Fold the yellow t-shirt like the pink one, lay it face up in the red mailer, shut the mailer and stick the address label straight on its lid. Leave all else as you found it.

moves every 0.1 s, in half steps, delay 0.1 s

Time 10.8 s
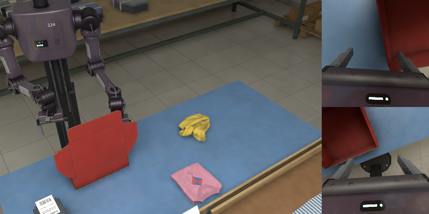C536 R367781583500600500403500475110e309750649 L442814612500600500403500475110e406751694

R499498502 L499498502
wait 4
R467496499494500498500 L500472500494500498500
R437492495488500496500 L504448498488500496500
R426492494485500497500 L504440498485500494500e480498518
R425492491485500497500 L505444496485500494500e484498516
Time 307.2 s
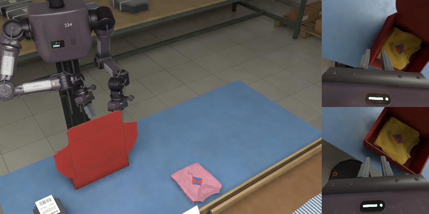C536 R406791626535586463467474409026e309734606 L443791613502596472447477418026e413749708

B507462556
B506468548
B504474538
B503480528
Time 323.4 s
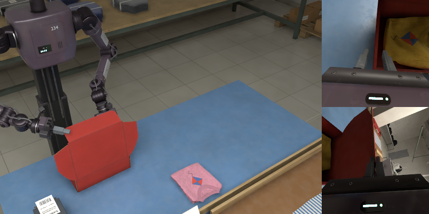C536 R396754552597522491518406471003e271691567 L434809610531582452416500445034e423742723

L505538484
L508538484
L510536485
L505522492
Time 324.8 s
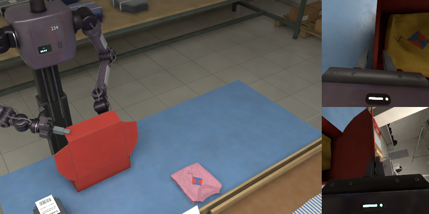C536 R396754552597522491518406471003e271691567 L437821605531582452416500445034e421745716

hold
L500500500500500500496
hold
hold
hold
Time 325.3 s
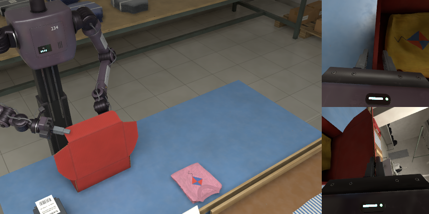C536 R396754552597522491518406471003e271691567 L437821605531582452416500445033e421745716

L499498502500500500496
hold
L501498503500500500496
hold
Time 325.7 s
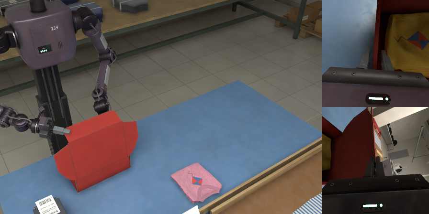C536 R396754552597522491518406471003e271691567 L437821605531582452416500445022e421745716

L501500503500500500496
L499500502
L499500502500500500496
hold
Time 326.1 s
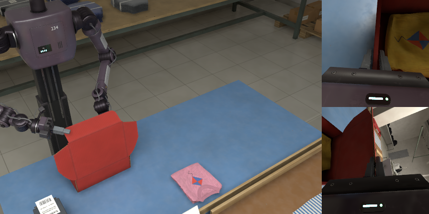C536 R396754552597522491518406471003e271691567 L437821605531582452416500445014e421745716

L500498500500500500497
hold
L499498502500500500497
hold
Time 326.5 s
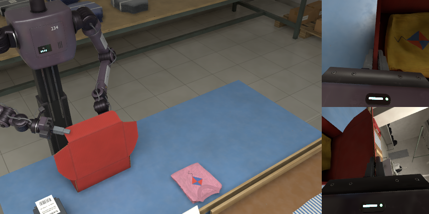C536 R396754552597522491518406471003e271691567 L437821605531582452416500445009e421745716

hold
hold
L502500501500500500497
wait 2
R498506503492500495500
R498510503483500489500 L499498502
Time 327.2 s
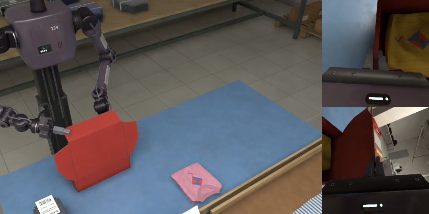C536 R396754552597521491518406472003e271691567 L437821605531582452416500445009e421745716

R498512503482500488500
R498514506480500490500
R499514504480500490500
R499514504482500488500
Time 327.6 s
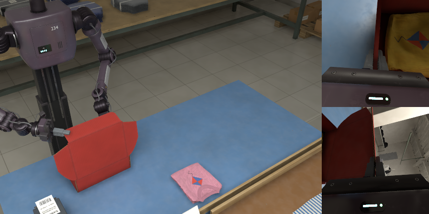C536 R396756552599510489509401486003e273695567 L437821605531582452416500445009e421745716

R498514503482500488500
R501514503483500489500
R501514503482500491500
R501514503480500490500
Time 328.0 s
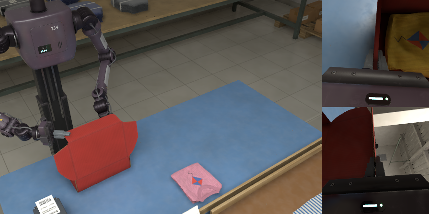C536 R395758553599499488499400501003e277701567 L437821605531582452416500445009e421745716

R501514503482500488500
R502514501483500489500e531530501
R502514501483500489500
R502514501482500491500
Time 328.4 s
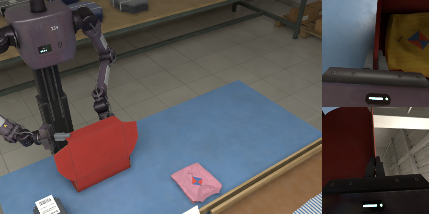C536 R396760552599487489489402515003e282708567 L437821605531582452416500445009e421745716

R502516501482500491500
R502516501483500489500
R502514501483500489500
R503514499482500491500
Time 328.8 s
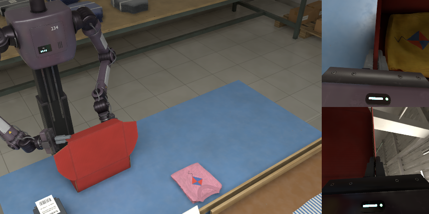C536 R396762552597476492480407530003e288716570 L437821605531582452416500445009e421745716

R504514498482500491500e521544526
R504514498483500489500e520550535
R503514499483500489500e525548535
R503514499483502489500e530548539
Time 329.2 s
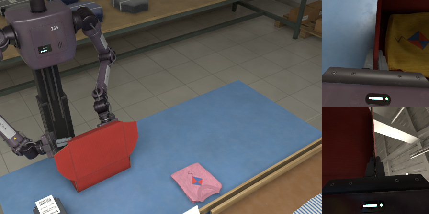C536 R396764551594466496471414543003e293725575 L437821605531582452416500445009e421745716

R503514499483502489500e535548545
R504512498483500489500e544550550
R507512497480500490500e561554557
R504514498480500490500e569546559
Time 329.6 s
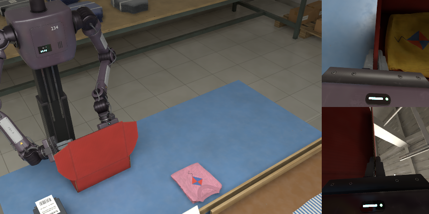C536 R397766550590457502463425555003e300735584 L437821605531582452416500445009e421745716

R502514501490502493500
hold
hold
hold
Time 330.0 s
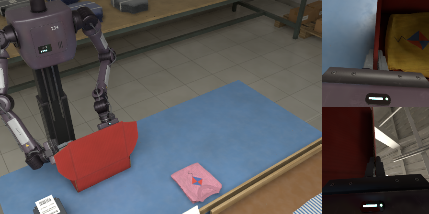C536 R398767549588453504460432561003e310741592 L437821605531582452416500445009e421745715

hold
R499506502503498502510
R498506503505498503521e484496492
R498506503506500506500e474492488
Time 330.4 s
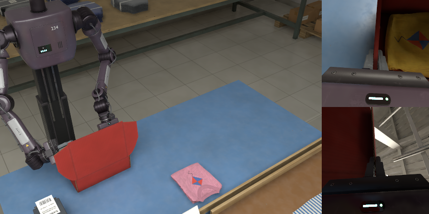C536 R398767549588453505460431561003e310741592 L437821605531582452416500445009e421745715

R495508504507500507532e477492487
R495504504507500504500e480492490
R494500506505500503500e478494490
R488502507505500503500e476492494
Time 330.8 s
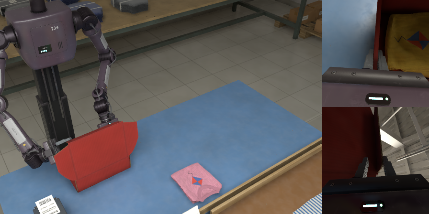C536 R397768550589455502462427558035e304740590 L437821605531582452416500445009e421745716

R481506504505500503500e472494499
R469508504507498504500e472494499
R462510504507498504500e472494499
R455514504505500503500e471498508
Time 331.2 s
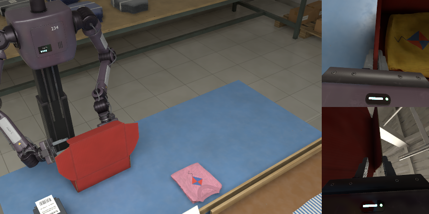C536 R392769550591458501465424554035e298738589 L437821605531582452416500445009e421745716

R455514504505500503500e469500511
R471508505e483498508
hold
hold
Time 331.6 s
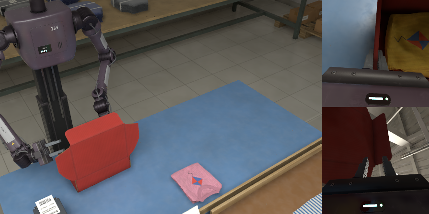C536 R384772551592460499466421551035e291738590 L437821605531582452416500445009e421745716

hold
hold
R499498502
R501498503
hold
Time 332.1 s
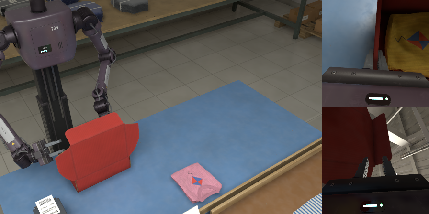C536 R384772550592460499466421552035e291738590 L437821605531582452416500445009e421745716

R501498503
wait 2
R494498501506502506500 L501500503498500499504
R490500501512502510500 L501500503498500499512
R485500497517502511500
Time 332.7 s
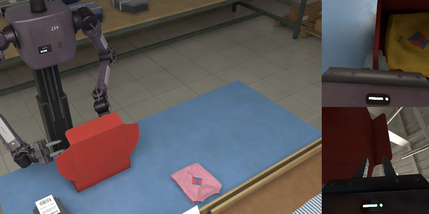C536 R384772551592462498468420550035e290736589 L437821605531582452416500445009e421745716

R487500498517502511497 L499498502500500500523
R487500498514502512500
R487498494516502513500
R487496491519502515500 L499492504
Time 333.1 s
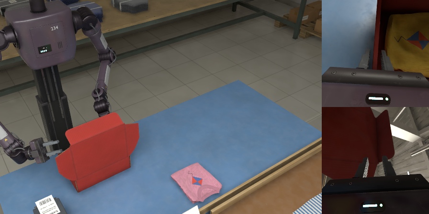C536 R381772550595470492476412540034e281730585 L437821605531582452416500445032e421745716

R487494491521502516500 L497484508
R485490490522502517500 L496472514
R483488489522502517500 L494462517
R483486489522502517500 L495456516
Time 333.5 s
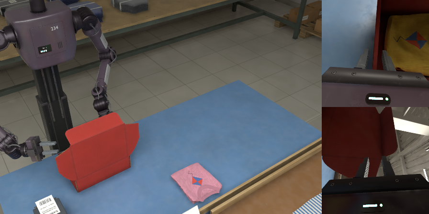C536 R378771547598484487487404526032e272720580 L436817606531582452416500445032e422744718

R483486489522504517500 L496454517
R486486488522504517500 L497452515
R489486491522502517500 L502454511500502500500
R490486493525502516500 L506458506500514500500
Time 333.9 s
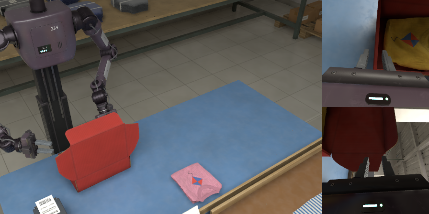C536 R375769544598499483500400509032e264708578 L435807609531582452416500445032e423742723

R491486492526504519500 L511460502498526499500
R494486491526504519500 L516460501497530501500
R495486492526502519500 L522458503499530502500
R495486490526502519500 L528456501499530502500
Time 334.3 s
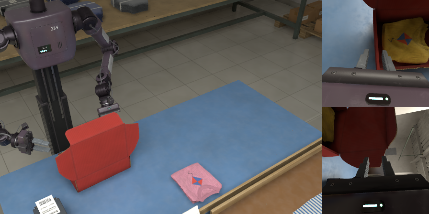C536 R373766541597516482514402489032e259698578 L437798609523581447409500459032e425738728

R495484490526502519500 L533458500500532500500
R497484491526502519500 L536458500500532500500e533498483
R498484489526504519500 L539458499499530502500e546494477
R499486487526504519500 L540460497499530502500
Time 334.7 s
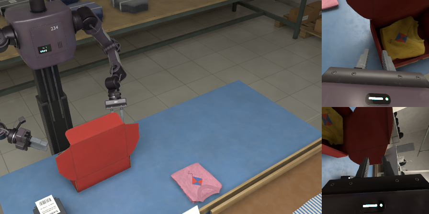C536 R372763539593534485528409469032e255691579 L445788609510581442402500482032e428737727

R500486488526502519500 L541460496500532500500
R499486487526502519500 L540460493500532500500
R499488487526504519500 L539462492499530502497
R500492488526504519500 L534466489499530502497
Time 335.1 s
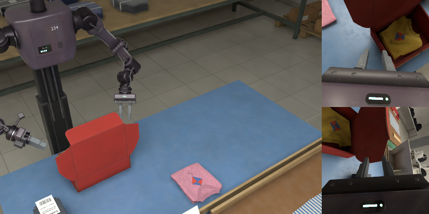C536 R371760535587549491539422451032e255687578 L454779607496581441400499505032e440734721

R502494489526502519500 L530468486500532500497e560470460
R504494491526502519500 L526470481500532500500e564462461
R505498492526504519500 L523472479498530499500e559460457
R505500492526504519500 L517474478497530501500e549462453
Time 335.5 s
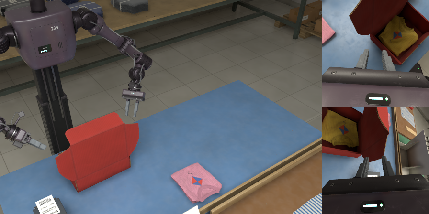C536 R372759532578562500548440436032e259688574 L461772603482580443404499529032e453728713

R507500490524502518500 L515476477499532502497e545464446
R509502489522502517500 L516478472500532500500e542466436
R512502486522502517500e557502463 L517478470498532499500e536466430
R513502484524502518500 L518480469497532501500e531464427
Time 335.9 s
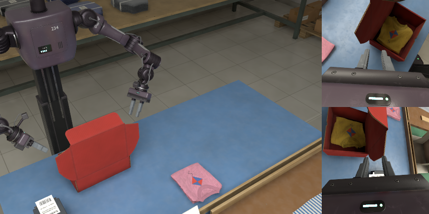C536 R374759530569571511553460425032e268690568 L465767597468580449414499551029e463720702

R514502485522502517500 L517482466499532502500e527460418
R516502487522504517500 L518482464498534499500e523452410
R517502485522504517500 L520482463498534499500e520436408
R517502485522502517500 L518484464499530502500e517422404
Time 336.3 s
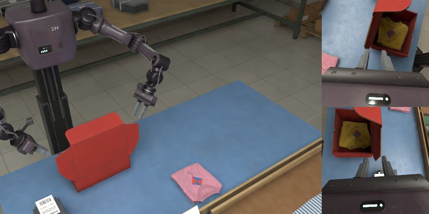C536 R377760526560577523555482418032e282689561 L469764589456579458430499571029e469711686

R517502485521502516500 L519486467500528500500e503418400
R513498492512502510500 L518488480499518497500e496442426
R503498499 L508492495e496474466
R496498507500500500500
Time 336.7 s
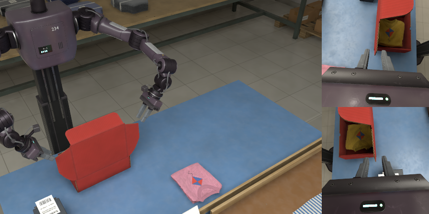C536 R381761522552579534554500416032e298687557 L474761582448579467445500584029e471696668

hold
hold
hold
hold
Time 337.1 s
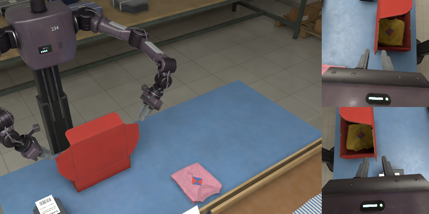C536 R381761522552579534554500416032e298687556 L474761583448579467445500584029e472695668

R500502500 L496500499
hold
hold
hold
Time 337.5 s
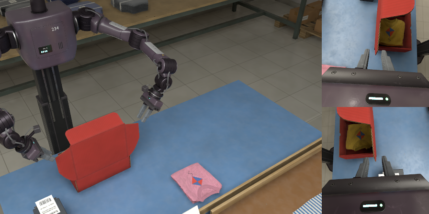C536 R381761522552579534555500416032e299688556 L474761582448579467446500584029e472695668

hold
R510516511500500500496 L485518497
R520532520 L473534490500500500497e491508485
R522536521 L472536489e494504484
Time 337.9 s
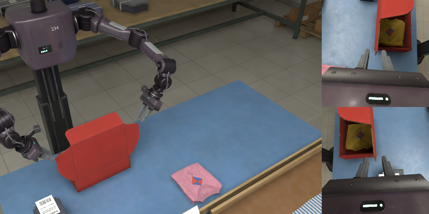C536 R382763523552579534554500416032e299688557 L473762582448579467445500584029e471696668

R519530519 L475528491e495502485
R512522515500500500496 L480522494e493502488
R507514512 L487514498e494500487
R502506508 Le496496488
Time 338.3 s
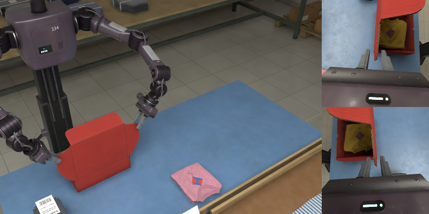C536 R386770526552579534555500416024e302692557 L468770579448579467446500584026e471697667

L495500504
hold
R498498503500500500496 L498498503500500500496
hold
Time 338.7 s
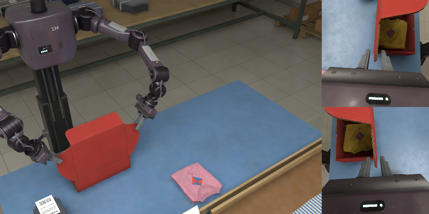C536 R387771526552579534555500416024e302693557 L467771579448579467445500584026e471697667

L496498502498500499496
hold
L497498505500500500500
hold
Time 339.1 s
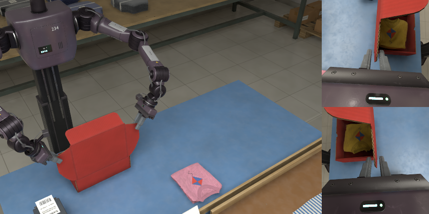C536 R387771526552579534555500416020e302692557 L467771578449579466445500584018e471697668

R498498503500500500496 L498498503500500500496
hold
hold
R499498504498500499497 L496498502
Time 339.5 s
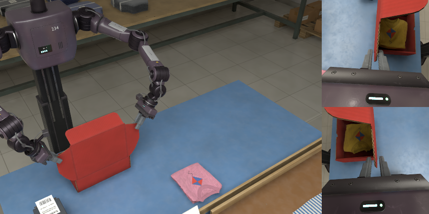C536 R387771526552579534555500416015e302692557 L467771579449579466445500584014e471697668

L496498502500500500496
R498500503500500500497
hold
hold
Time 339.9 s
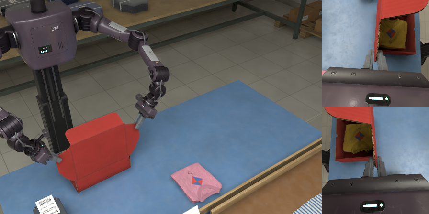C536 R387771526552579534555500416009e302693557 L467771578449579466445500584010e471697668

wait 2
L498498503500500500503
R498498503500500500503
R498498503500500500503
R498498503500500500503
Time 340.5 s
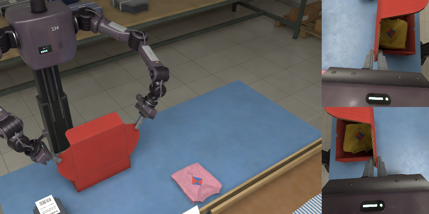C536 R387771526552579534555500416009e302693557 L467771578449579467445500584012e471697667

R498498503500500500503 L497498505500500500496
R498498503500500500497
hold
L496498502
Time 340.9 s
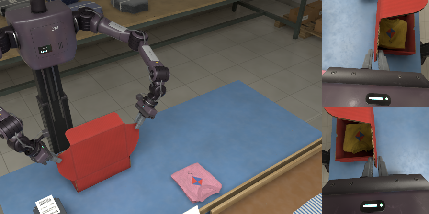C536 R387771526552579534555500416012e302692557 L467771579449579467445500584013e471697668

hold
hold
R499498504500500500497 L498498503500500500497
hold
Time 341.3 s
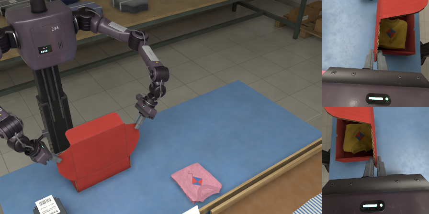C536 R387771526552579534555500416003e302692557 L467771578449579467445500584003e471697667

L498498503500500500497
hold
hold
R498498503 L498498503498500499505
R497498505500502500500
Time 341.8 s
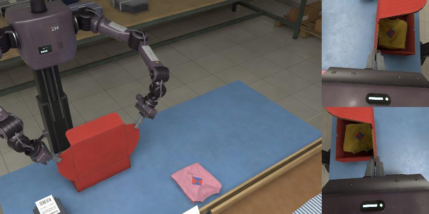C536 R387771526552579534555500416003e302693557 L467771578448579467445500584002e471697667

R495498508500510500500 L494498506500490500500
R493498510500518500500 L491498511500480500500
R493498514500522500500 L488498514499478502500
R493498514500524500500 L490498512499478502500
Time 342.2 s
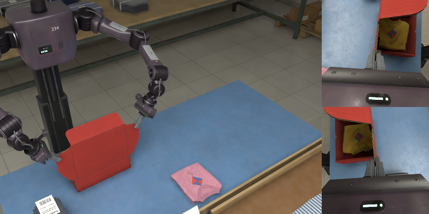C536 R386771527554579530548500413003e297694558 L467771579452579463439500580002e472698673

R495498511500524500500 L489498510499478502500
R496498509500522500500 L490498508499476502500
R497498512501522498500 L490498508500476500500
R497498515501524498500 L490498508500478500500
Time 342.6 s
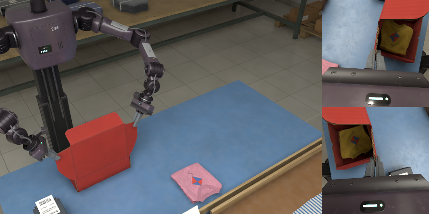C536 R385771529558579520533500405003e287696561 L465771581458579455427500568002e473701684

R497498515500524500500 L490498508499478502500
R498498513500522500500 L488498507499476502500
R498498513498522499500 L488498507500476500500
R498498513500522500500 L488498507500478500500
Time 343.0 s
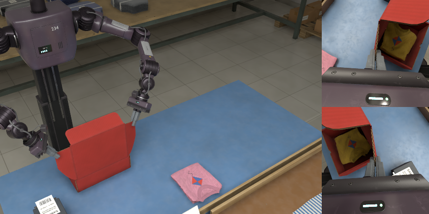C536 R385771532561579510515500401003e280698564 L463770583467579448416500554002e473703692

R498498513501522498500 L488500507500478500500
R501498513501524498500 L487500506500478500500
R501498513500524500500 L487500506500478500500
R500498514500522500500 L487498506500478500500
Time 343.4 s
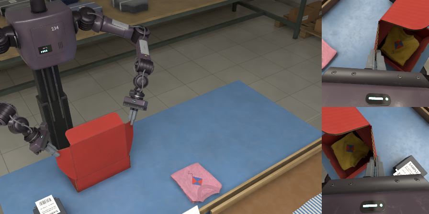C536 R385771534562579499498500400003e275698567 L461770584476579443408500539002e472704697

R500498514498522499500 L487498506497478501500
R502500516498522499500 L487500506497478501500
R501500517499522497500 L484500506498478499500
R499500516499522497500 L484500506498478499500
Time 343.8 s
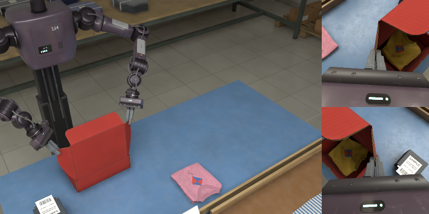C536 R385771537560579487480499402003e272699568 L459770585487578439402501522002e472704702

R502500516498522499500e500502500 L485500505497478501500
R502500516498522499500 L485500505497478501500
R502500516499520497500 L485502505498478499500
R502502516498522496500 L485502505498478499500
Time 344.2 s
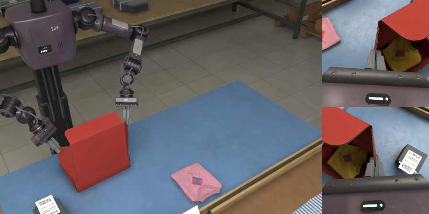C536 R385771540558578476463499407003e271700569 L456771586498578437400501504002e471706704

R502500516497522498500 L484502506496478499500
R502500518498522496500 L484502506496480499500
R502502518498522496500 L484502506496480499500
R502502518498520496500 L482502505496478499500
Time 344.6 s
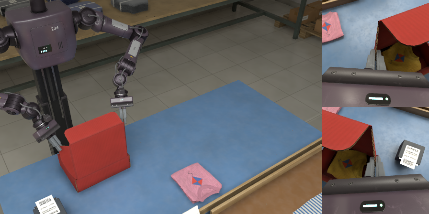C536 R385771543555576465448498415003e271702570 L453771587510576436401502487002e470708705

R501502517496520495500 L482502505494478498500
R502502518496522495500 L482504505492478497500
R502504518496522495500 L482504505492480497500e493514493
R502504518494520494500 L482504505492480497500e494514491
